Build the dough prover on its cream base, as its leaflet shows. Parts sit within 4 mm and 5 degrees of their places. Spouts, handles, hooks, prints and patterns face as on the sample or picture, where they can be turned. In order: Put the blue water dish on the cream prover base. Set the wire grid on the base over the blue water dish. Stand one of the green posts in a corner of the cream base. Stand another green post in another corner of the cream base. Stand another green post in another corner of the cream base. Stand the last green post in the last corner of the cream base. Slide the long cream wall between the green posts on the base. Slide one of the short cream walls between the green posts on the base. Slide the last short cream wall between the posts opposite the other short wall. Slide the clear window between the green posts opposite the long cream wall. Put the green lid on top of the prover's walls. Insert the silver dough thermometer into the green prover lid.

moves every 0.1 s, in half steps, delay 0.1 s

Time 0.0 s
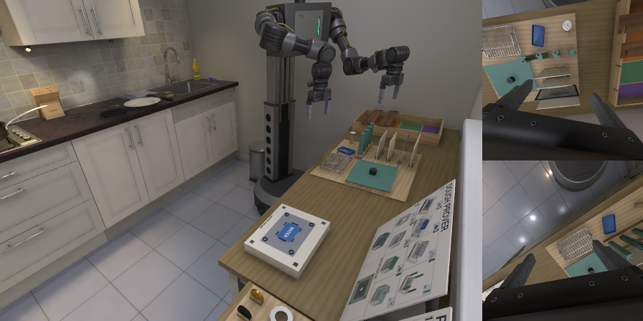C528 R585608556500600500585500552110e529516551 L676598572500600500585500552110e658564644

hold
B500500498
B500500491
B500500481
B500500471
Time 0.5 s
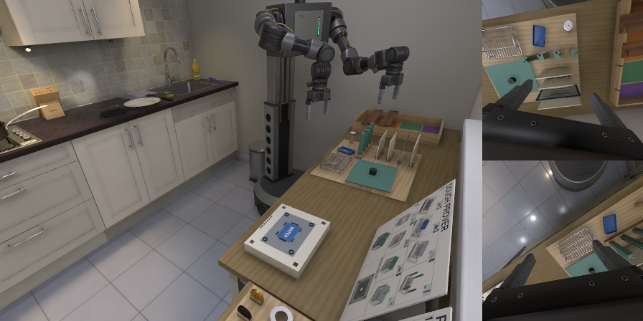C528 R582608556500600500586500550110e526516552 L673598569500600500586500550110e656564642

R496500500 B500500463
R496500500 L496498498 B500500454
L496498498 B500500446
R497500501 B500500439
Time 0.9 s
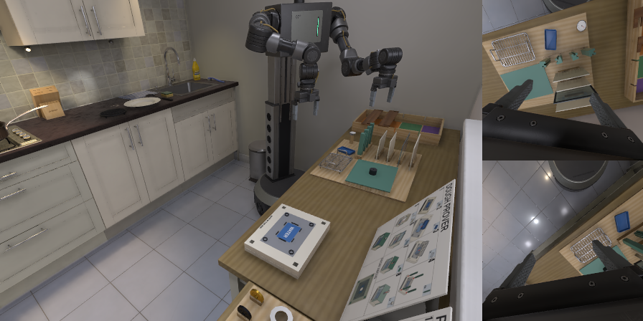C528 R564608556500600500592500539110e508516560 L657598558500600500592500539110e649564632

B500500433
L497500501 B500500427
B500500423
L497500501 B500500419
